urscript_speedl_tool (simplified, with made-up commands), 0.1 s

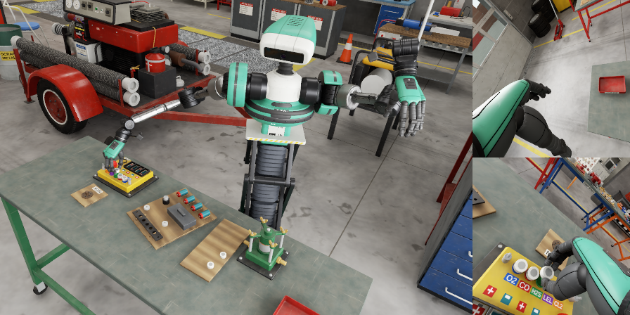R -495 1006 1358, 0 100 0, -55 0 -84, 19, tips 15 30 124, 24 64 125, 6 64 125, -10 43 56, -22 42 51. L 512 460 936, 0 100 0, -7 0 100, 96, tips 15 12 123, 21 -106 124, 4 -106 125, -13 -107 122, -28 -104 102. Base. Camera 1103, 4 55 83, 100 -7 0

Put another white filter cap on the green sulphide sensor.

right: speedl(in_tool([-0.041, -0.005, 0.042, 0.00, 0.00, 0.00]), a=5)
right: rq_move(245)
right: set_thumb([0.000, 0.000, 0.000])
right: set_index([0.000, 0.000, 0.000])
right: set_middle([0.000, 0.000, 0.000])
right: set_ring([0.000, 0.000, 0.000])
right: set_little([0.000, 0.000, 0.000])
left: speedl(in_tool([0.000, 0.000, 0.000, 0.00, 0.00, 0.00]), a=5)
left: rq_move(0)
left: set_thumb([0.000, 0.000, 0.000])
left: set_index([0.000, 0.000, 0.000])
left: set_middle([0.000, 0.000, 0.000])
left: set_ring([0.000, 0.000, 0.000])
left: set_little([0.000, 0.000, 0.000])
set_base([0.000, 0.000, 0.00])
